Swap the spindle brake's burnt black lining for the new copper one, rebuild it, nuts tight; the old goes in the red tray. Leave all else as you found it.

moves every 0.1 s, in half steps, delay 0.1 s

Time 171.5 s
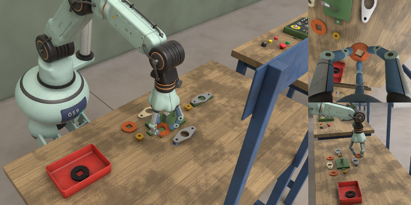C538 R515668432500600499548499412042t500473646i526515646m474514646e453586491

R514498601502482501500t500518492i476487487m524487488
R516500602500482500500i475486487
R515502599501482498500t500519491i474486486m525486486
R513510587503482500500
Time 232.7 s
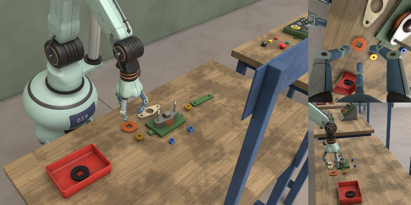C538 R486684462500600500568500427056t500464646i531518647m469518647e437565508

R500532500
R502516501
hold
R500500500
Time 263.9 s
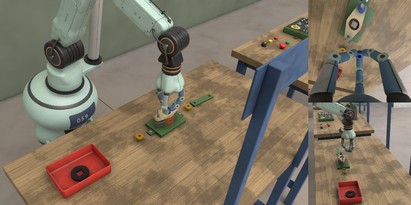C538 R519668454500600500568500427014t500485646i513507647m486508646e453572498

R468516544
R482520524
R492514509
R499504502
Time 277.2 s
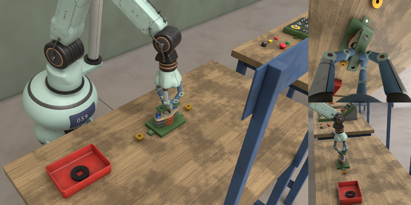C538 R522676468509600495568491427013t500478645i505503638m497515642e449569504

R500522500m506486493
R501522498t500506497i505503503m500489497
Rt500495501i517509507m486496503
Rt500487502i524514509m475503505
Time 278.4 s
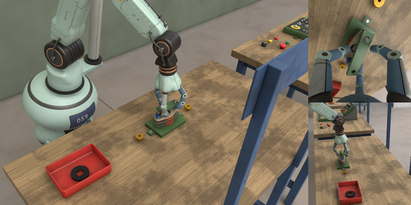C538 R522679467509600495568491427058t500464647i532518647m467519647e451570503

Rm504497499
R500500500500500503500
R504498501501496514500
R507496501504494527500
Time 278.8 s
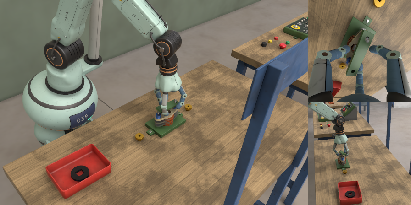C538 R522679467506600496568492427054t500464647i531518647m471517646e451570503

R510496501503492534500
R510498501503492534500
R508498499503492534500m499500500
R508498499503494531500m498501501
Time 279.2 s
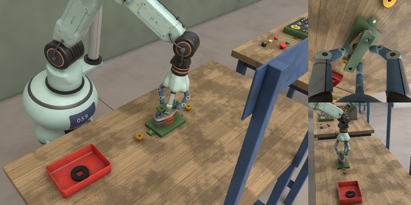C538 R523678468483598498572511431053t500464647i530518647m472516646e461576500

R506500500500496518500
Rm499501500
hold
R500498500500500500500
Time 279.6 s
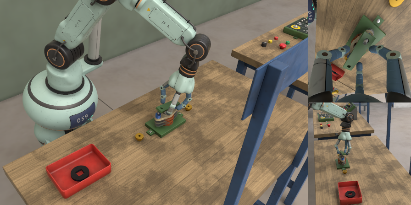C538 R524678467471596497572520433055t500464647i530518647m470517647e469581499

R500500500
Rt500506500i496497500m504498500
hold
Rt500506500i496497500m504498500
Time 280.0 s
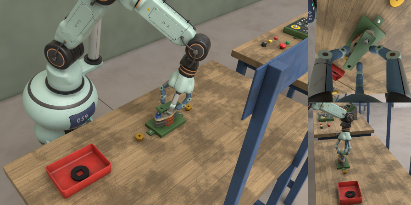C538 R524678467471596497572520433050t500467647i529517647m471516646e469581499

Rt500506500i495497500m504498500
Rt500506500i495497500m504498500
Rt500501500i495497500m504498500
Ri500500499m504497500
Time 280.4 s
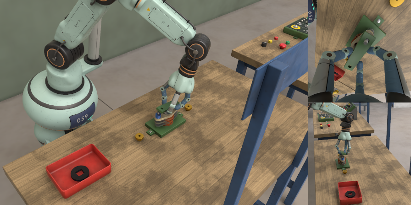C538 R524678467471596497572520433040t500473647i524514647m476515647e469581499

Rm504497500
Ri501500500m504497500
Rm505496499
Ri501500500m505496499
Rm505496499
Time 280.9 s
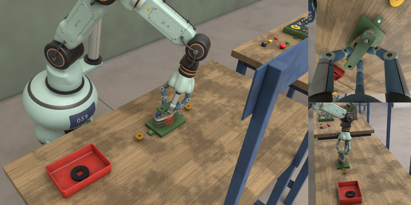C538 R524678467471596497572520433039t500472647i524514647m479513647e469581499

Rt500506498i495497498m504496498
Rt500512496i488493496m510492495
Rt500517493i481489492m516488490
Rt500517493m517487490
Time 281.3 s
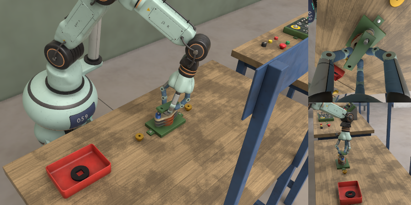C538 R524678467471596497572520433031t500473647i519513645m484512646e469581499

Rt500519492i490490494
Ri496490497m507487495
Rt500518493i498489497m504486495
Rm504485495
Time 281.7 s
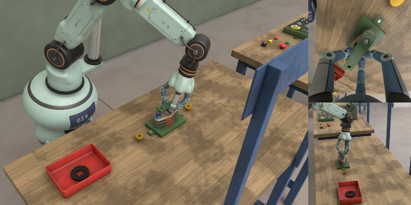C538 R524678467471596497572520433023t500473647i512512643m491512643e469581499

Ri498488497m503485495
hold
R499496502500502494500i499488497m503485495
R496492502498502487500
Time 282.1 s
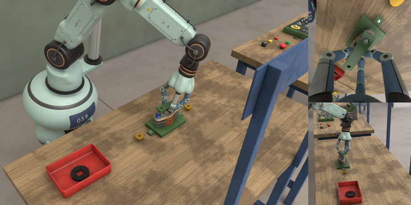C538 R524678467472596497572519433023t500473647i512511643m490511644e469581499

R495492503497504485500t500519492i501488498m502485496
R496490502499506486500
R496488502500506487500i501487497m501484496
R500500500499500502500
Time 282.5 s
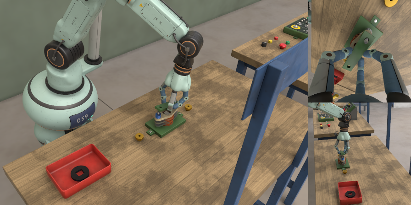C538 R523678468482598497571511430024t500472647i513511644m490510644e463577500

hold
R502500501502498504500i501487497m500485496
hold
hold
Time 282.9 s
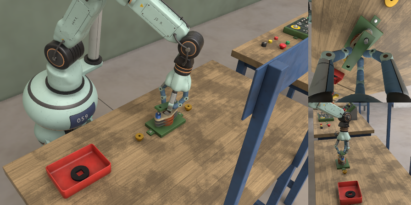C538 R523678468480598497571512431024t500471647i513510643m489509644e464577500

R500498500
hold
R499498502498500499500
R499498502495502496500t500521491i503487498m501486496
R496498502495504496500
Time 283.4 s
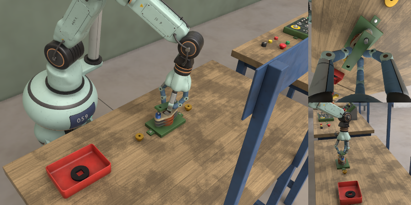C538 R523678468480598496571512431024t500471647i513510643m489509644e464577500

R496500502495504496500
R499500502498502496500
R497498500502500494500
R497500500504500493500
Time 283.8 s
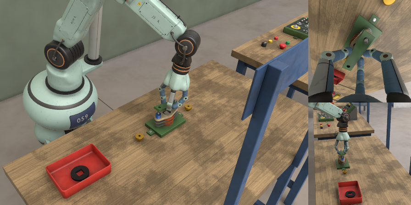C538 R523678468484598494569507428024t500471647i513510644m489509644e462576501

R498502499504500493500
R498502499505500494500
R498502499505500494500
hold
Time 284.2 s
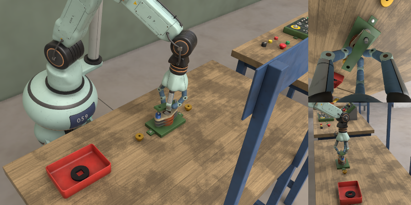C538 R523678468489599497570506428024t500471647i514509644m490509644e460575501

hold
hold
R498500499501498498500
R498500499504500495500
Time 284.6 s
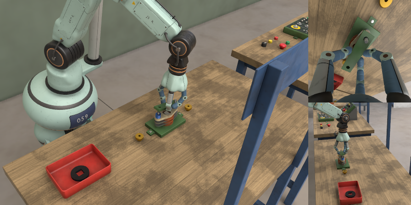C538 R523678468490600498570505428024t500471647i514509644m490509644e459574501

R498500499505502494500m499487497
R498498499505500494500
R500498500505500494500
R500498500505500494500
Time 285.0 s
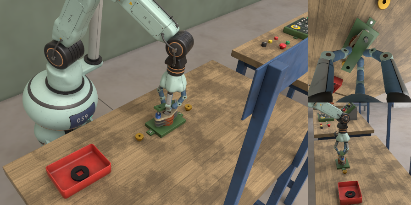C538 R523678468495600502569505428024t500471647i514509644m490509643e458574501

R500496500505500494500
R500496500504502495500t500520492i490493493m510491493
R500496500503502497500
R500498500501500498500
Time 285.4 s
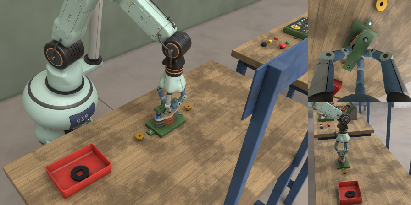C538 R523678468498600505569505428023t500471647i513510643m491510643e456573500

Ri494492496m508489494
hold
hold
R500506500
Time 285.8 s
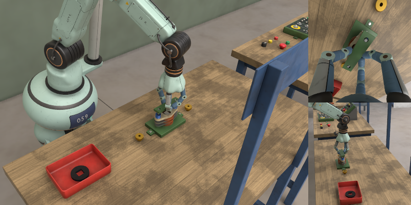C538 R523678468499600505569505428021t500472647i510510642m493510643e456573500

R497516500
R498518499
R500516500t500515495i495494497m506493496
Rt500506498i498498499m502497498
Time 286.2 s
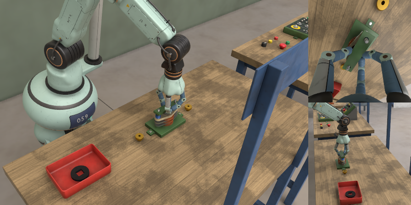C538 R523681467499600505569505428021t500472647i510510642m493510642e457574500

Rt500499500i501500500m499500500
Rt500497500i504501500m497501500
Rt500495500i505502501m495502501
Rt500490499i517506503m480507502
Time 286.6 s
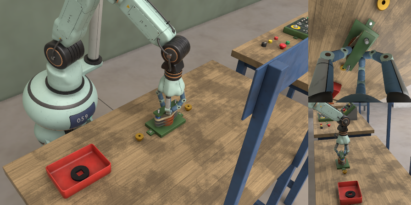C538 R523681468499600505569505428025t500469647i511512642m492512643e457574500

Ri517506504m479507503
Rt500498499i514504503m483504502
Rt500503500m492502502
Ri503501501m497500501
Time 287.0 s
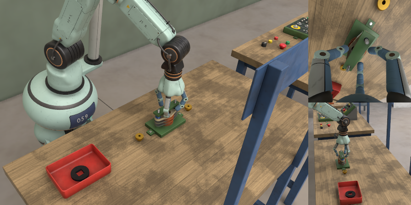C538 R523681468499600505569505428053t500462646i527517646m472517645e457574500

Ri502500501
Rm499500500
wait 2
R500488500
R500476500
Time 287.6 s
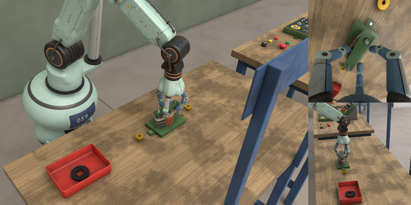C538 R523681468499600505569505428054t500465647i530517647m470518646e457574500

R500462500
R498452499500496500500
R489456491500474500500
R474466481500446500500t500505500i496498500m503498500
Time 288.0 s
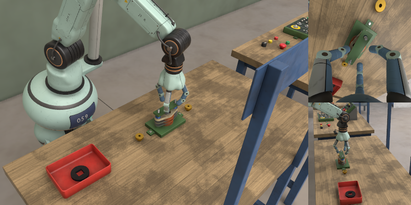C538 R522674467499600505570504429054t500465647i530517647m470518646e454572501

R453476460497424497500
R432488445495414496500t500505500i495497500m503497500
R421500436495410496500t500505500i495497500m503498500
R422514437495410496500t500504500m504498500
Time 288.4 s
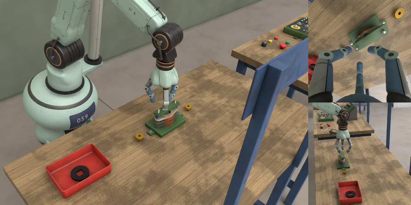C538 R513668459499600503596502473046t500470647i527515647m472516646e448569502

R433538446494408498500m504498500
R448562459496410499500m501500500
R469580474497418500500t500505499i494496498m505497499
R488582487499434502500t500501500i499500500m501499500
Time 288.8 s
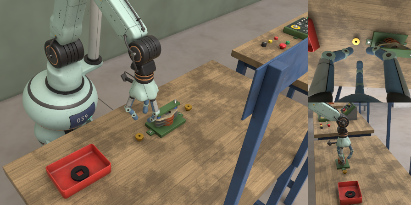C538 R498676448500600500592500540038t500474647i523513647m476514646e445569500

R497564495500458500500
R498544499500480500500
R499522502t500499500
Rt500499500i501500500
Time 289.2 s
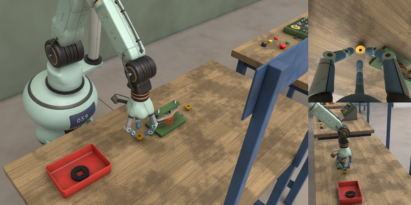C538 R496690446500600501573499569035t500475646i521513646m478513646e450572495

hold
R500500500
R500502500
R500510503
